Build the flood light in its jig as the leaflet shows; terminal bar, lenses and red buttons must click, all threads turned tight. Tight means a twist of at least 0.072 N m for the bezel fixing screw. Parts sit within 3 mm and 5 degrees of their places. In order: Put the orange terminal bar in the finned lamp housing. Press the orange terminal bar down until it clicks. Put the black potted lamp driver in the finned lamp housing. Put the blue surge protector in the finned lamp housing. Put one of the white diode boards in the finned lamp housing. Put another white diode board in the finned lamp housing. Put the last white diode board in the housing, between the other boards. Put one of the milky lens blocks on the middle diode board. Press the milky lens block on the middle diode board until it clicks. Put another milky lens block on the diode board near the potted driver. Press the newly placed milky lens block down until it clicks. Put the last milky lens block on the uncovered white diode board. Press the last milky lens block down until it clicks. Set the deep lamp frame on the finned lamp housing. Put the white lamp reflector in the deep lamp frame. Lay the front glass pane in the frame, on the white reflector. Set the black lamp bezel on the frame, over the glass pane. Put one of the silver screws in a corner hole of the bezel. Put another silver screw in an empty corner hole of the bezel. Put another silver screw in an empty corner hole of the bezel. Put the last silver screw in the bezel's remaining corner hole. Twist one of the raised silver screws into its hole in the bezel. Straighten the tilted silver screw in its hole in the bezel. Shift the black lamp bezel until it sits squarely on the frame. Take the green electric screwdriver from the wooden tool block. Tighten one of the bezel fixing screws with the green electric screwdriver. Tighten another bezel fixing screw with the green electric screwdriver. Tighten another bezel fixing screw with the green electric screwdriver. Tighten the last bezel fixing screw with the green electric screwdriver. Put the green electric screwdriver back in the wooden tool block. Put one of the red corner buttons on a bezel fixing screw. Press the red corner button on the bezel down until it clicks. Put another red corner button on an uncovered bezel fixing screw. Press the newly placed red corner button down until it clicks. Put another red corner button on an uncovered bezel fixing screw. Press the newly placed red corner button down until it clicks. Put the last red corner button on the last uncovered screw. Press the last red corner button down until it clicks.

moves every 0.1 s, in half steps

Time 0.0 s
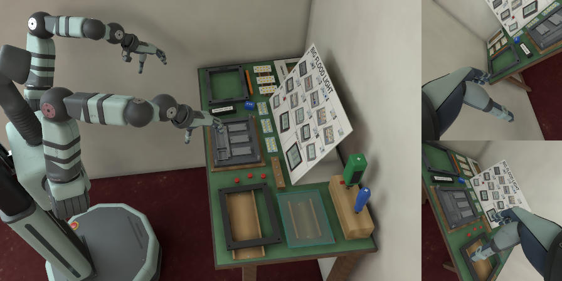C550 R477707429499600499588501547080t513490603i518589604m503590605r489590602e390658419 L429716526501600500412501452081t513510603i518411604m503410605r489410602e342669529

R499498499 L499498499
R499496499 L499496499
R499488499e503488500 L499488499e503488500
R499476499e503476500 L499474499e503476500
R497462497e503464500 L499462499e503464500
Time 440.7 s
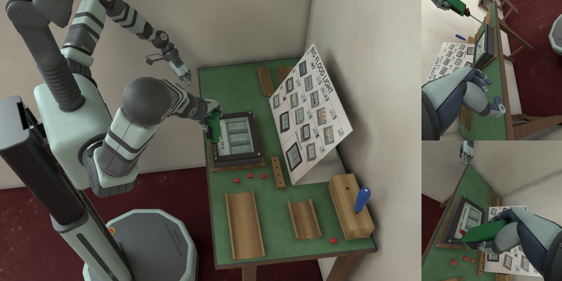C550 R482713445514599496540498592036t509511605i517560605m503560606r489560602e461617373 L455753541520598507440506580020t514483590i514438591m505463562r492466556e395653539

R499504499
R499504499t504528494i500487497r499497499
hold
R499504496
hold
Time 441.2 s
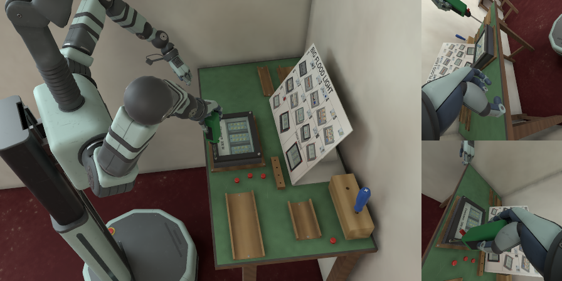C550 R482714445514599496539498592036t511511605i518560605m503560605r488560602e462617374 L455753541520598508440506580020t514483590i514438591m505463562r492466556e395653539

hold
R499506496t503535490i500483495m501488496
R499510496t506550478i499474490m501483493r501495499
R499512496t509557468i499468486m501480491r501493499
R500514494t509557467i499468485
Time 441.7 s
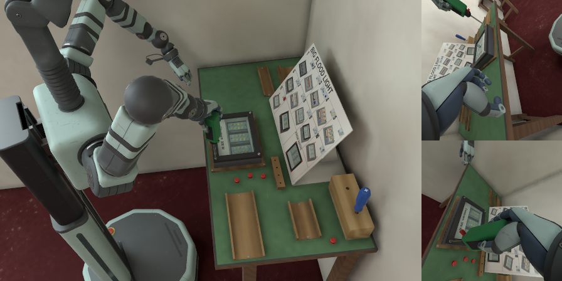C550 R482714446515599497539497592035t510512605i516560605m504560605r489560602e462617374 L455753541520598507440506580020t514483590i514438591m505463562r492466556e395653539

R500516494m500479491
R500518494t510556468r501492498
R499520493
R499520493t513556467m500480492
R499520493
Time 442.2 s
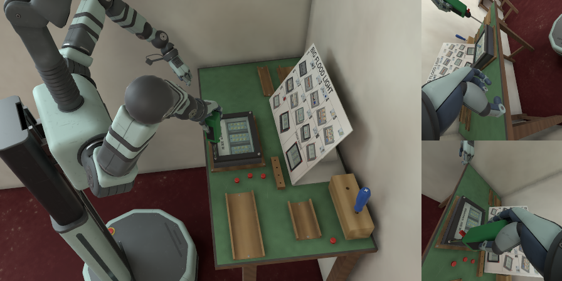C550 R482715446515599497539497592035t507512604i518559605m503560605r489561602e463617375 L455752541520598508440506580020t514483590i514438591m505463562r492466556e395653539

R499520493499500501500
hold
hold
hold
hold
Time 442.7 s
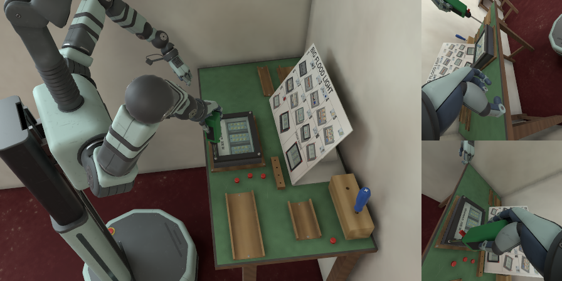C550 R482715446515599497539497592035t508512604i518559605m503560605r489561602e463617375 L455753541520598508440506580020t514483590i514438591m505463562r492466556e395653539

hold
hold
hold
hold
hold
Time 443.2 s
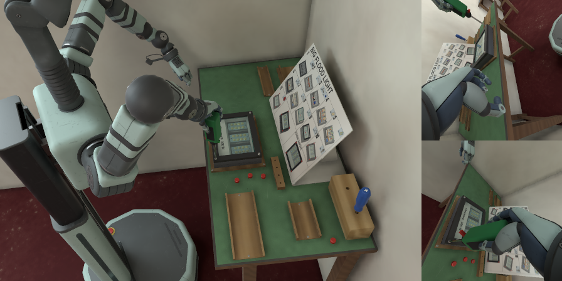C550 R482715446515599497539497592035t508512604i518559605m503560605r489561602e463617375 L455752541520598508440506580020t514483590i514438591m505463562r492466556e395653539

hold
hold
hold
hold
hold
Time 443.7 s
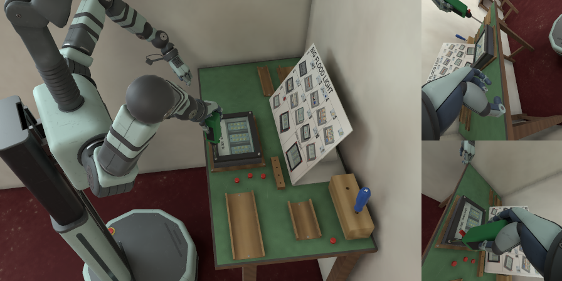C550 R482715446515599497539497592035t508512604i518559605m503560605r489561602e463617375 L455752541520598508440506580020t514483590i514438591m505463562r492466556e395653539

hold
hold
hold
hold
Ri498472487r501490498
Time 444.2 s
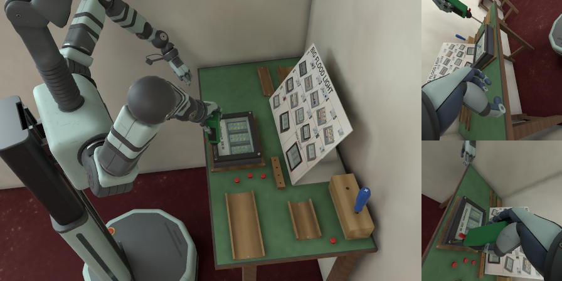C550 R482716446515599498538496593033t499511602i519555604m504560605r490564602e463618375 L455752541520598507440506580020t514483590i514438591m505463562r492466556e395653539

hold
Rt523557468i498474488r500490498
hold
hold
Rt524557467r499490498
hold
Rt525557466
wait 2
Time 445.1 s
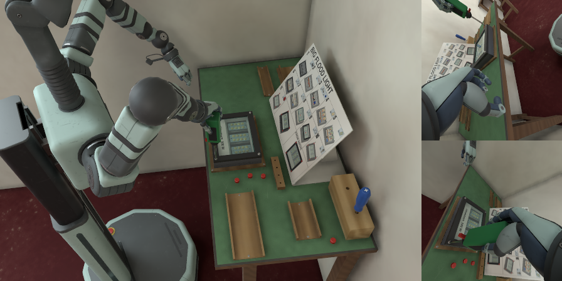C550 R482716446515599498537496593034t500511603i518556604m504560605r490564602e464618374 L455753541520598507440506580020t514483590i514438591m505463562r492466556e395653539

hold
Rt525558465
hold
hold
hold
